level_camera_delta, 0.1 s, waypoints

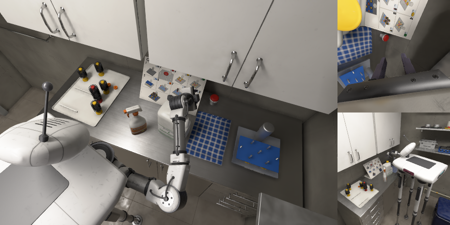R 163 790 597, 47 61 64, -19 -64 75, 41. Base. Camera 1124, 2 85 53, 100 -3 0

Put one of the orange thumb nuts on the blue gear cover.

R499500500500500499500 B478551550
